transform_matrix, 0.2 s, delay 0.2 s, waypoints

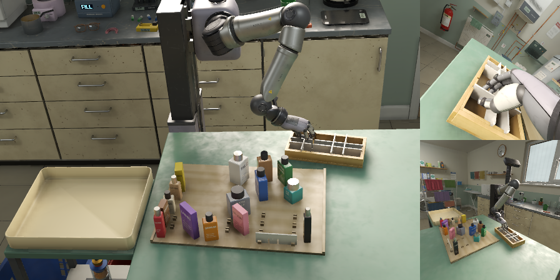R 351 -342 37, 29 22 -93, 92 -32 21, 13, tips 13 27 105, 20 53 105, 5 51 105, -8 34 53. Base. Camera 268 -1876 1102, -13 81 -57, 99 10 -8
matrix: 0.257 0.923 0.287 0.351 0.921 -0.324 0.216 -0.342 0.293 0.209 -0.933 0.037; gripper: 0.013; thumb: 0.013 0.027 0.105; index: 0.020 0.053 0.105; middle: 0.005 0.051 0.105; ring: -0.008 0.034 0.053
base: 0.000 0.000 0.000

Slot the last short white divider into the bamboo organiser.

matrix: 0.256 0.924 0.285 0.351 0.922 -0.322 0.215 -0.342 0.290 0.207 -0.934 0.058; gripper: 0.012; index: 0.020 0.052 0.105; ring: -0.008 0.034 0.055
base: -0.001 0.000 0.000
